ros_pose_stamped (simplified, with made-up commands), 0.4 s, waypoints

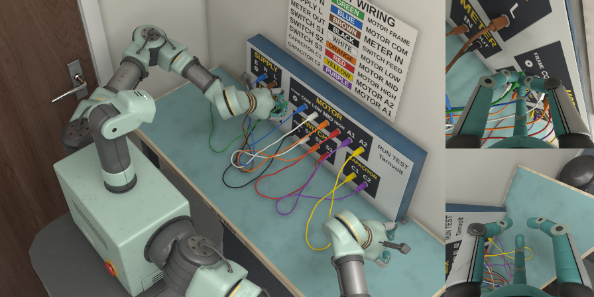R 486 -371 200, 64 -6 -77, -76 6 -64, 29, tips 0 -23 146, 20 12 146, -20 11 146. L 629 146 194, 83 0 -55, 55 0 83, 3, tips 0 5 142, 11 -3 144, -11 -3 144. Base. Camera -261 -752 1411, 40 54 -75, 78 -62 -3
right_pose: {position: {x: 0.4860, y: -0.3711, z: 0.1999}, orientation: {x: -0.636, y: 0.692, z: -0.253, w: 0.231}}
right_gripper: {position: 0.0293}
right_thumb: {thumb_x: 0.0000, thumb_y: -0.0226, thumb_z: 0.1462}
right_index: {index_x: 0.0197, index_y: 0.0115, index_z: 0.1465}
right_middle: {middle_x: -0.0195, middle_y: 0.0114, middle_z: 0.1461}
left_pose: {position: {x: 0.6294, y: 0.1465, z: 0.1938}, orientation: {x: 0.624, y: 0.622, z: 0.335, w: 0.335}}
left_gripper: {position: 0.0025}
left_thumb: {thumb_x: 0.0000, thumb_y: 0.0052, thumb_z: 0.1417}
left_index: {index_x: 0.0110, index_y: -0.0025, index_z: 0.1444}
left_middle: {middle_x: -0.0109, middle_y: -0.0029, middle_z: 0.1442}
base: {forward: 0.0000, left: 0.0000, turn_left: 0.000}

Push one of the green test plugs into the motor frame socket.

right_pose: {position: {x: 0.4861, y: -0.3710, z: 0.1999}, orientation: {x: -0.636, y: 0.692, z: -0.253, w: 0.231}}
right_thumb: {thumb_x: 0.0000, thumb_y: -0.0228, thumb_z: 0.1463}
right_index: {index_x: 0.0197, index_y: 0.0116, index_z: 0.1464}
right_middle: {middle_x: -0.0189, middle_y: 0.0112, middle_z: 0.1462}
left_pose: {position: {x: 0.6479, y: 0.1468, z: 0.1928}, orientation: {x: 0.625, y: 0.623, z: 0.332, w: 0.332}}
left_gripper: {position: 0.0278}
left_thumb: {thumb_x: 0.0000, thumb_y: -0.0068, thumb_z: 0.1337}
left_index: {index_x: -0.0279, index_y: 0.0097, index_z: 0.1094}
left_middle: {middle_x: 0.0271, middle_y: 0.0101, middle_z: 0.1092}
base: {forward: 0.0001, left: 0.0000, turn_left: 0.000}
